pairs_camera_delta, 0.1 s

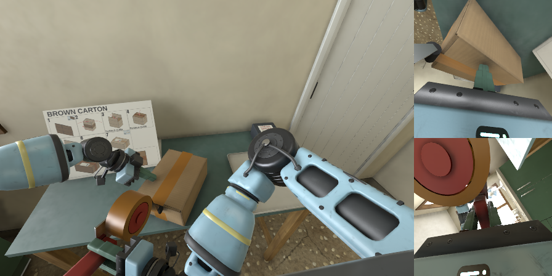R -231 236 358, -94 -23 25, -15 94 31, 22. L -196 141 611, 57 52 64, -26 -63 73, 0. Base. Head -9 40. Camera 621, 0 -77 -64

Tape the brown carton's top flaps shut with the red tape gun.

R: position x=-1 y=+10 z=+6 rotation rx=+3.6 ry=+1.1 rz=-1.1 grip=-22 | L: position x=+0 y=+6 z=+6 rotation rx=-0.1 ry=-0.4 rz=+0.3 grip=+1 | base forward=+0 left=+0 turn_left=+0.0
